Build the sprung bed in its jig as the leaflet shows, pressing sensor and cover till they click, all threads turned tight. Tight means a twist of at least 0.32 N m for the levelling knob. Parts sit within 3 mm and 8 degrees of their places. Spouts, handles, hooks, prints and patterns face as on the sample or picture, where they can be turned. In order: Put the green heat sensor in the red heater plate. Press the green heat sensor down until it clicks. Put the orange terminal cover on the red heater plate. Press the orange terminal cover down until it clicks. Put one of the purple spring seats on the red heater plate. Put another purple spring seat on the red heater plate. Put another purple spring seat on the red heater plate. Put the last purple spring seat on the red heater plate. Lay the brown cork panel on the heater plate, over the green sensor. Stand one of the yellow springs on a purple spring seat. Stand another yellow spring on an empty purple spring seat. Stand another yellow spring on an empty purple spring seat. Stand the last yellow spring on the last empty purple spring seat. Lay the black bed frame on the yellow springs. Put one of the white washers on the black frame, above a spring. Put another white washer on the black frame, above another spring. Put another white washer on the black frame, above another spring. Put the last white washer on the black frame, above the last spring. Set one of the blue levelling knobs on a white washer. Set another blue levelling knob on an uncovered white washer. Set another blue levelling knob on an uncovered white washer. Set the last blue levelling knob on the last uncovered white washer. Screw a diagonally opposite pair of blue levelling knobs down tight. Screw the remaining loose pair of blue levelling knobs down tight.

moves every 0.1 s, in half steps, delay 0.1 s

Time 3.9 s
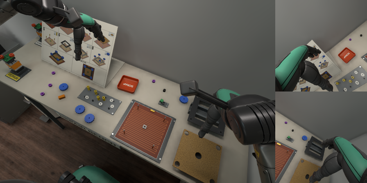C556 R555593295500600500552500586096t515488623i521606624m504606625r487607622l472604602e564595209 L465583353501600500449501414096t515512623i521394624m504394625r487393622l472396602e378577329

hold
Lm500502500
Li498500500m500519499r500511501l500502501
Li496500500m500544485r500542494l502524507
Li495500500m501555462r502563467l506554496
Lm502540457r503550448l507561468
Li498500500m502517470l505538455
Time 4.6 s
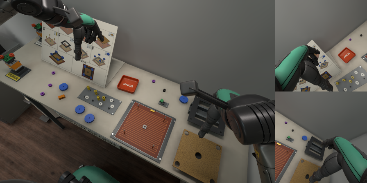C556 R555593295500600500552500586096t515488623i521606624m504606625r487607622l472604602e564595209 L465583353501600500449501414076t515512623i517395624m505448599r488450602l476438605e378577329

Lm501504488l501511465
Lm500501494l500500486
Li500501500m500500495r500499495l500498494
L509508497t500494501i500506501
L523520495t500489501i500511501
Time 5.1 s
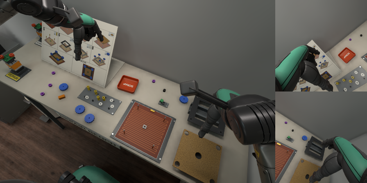C556 R555593295500600500551500586096t515488623i521606624m504606625r487607622l472604602e564595209 L465583353501600500449501414071t515512623i515396624m506457575r490460568l478461561e378577329

L540534493t500488501i500514498
L556544489500502500500t500490499i500514492
L563552488t500490493i500514484
L566556488500502500500t500487486i501511486
L567556487t500489484i501510491
